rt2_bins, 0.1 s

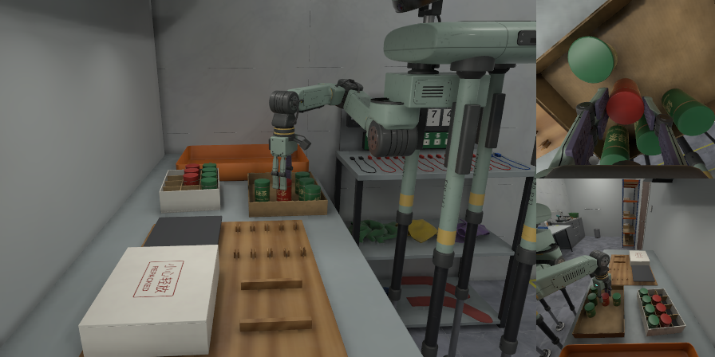R 526 -86 71, 0 0 -100, -53 -85 0, 47. Base. Camera 620 1063 440, -4 -95 -30, -100 4 -1

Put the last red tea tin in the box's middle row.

0 128 128 130 128 128 128 165 128 128 128
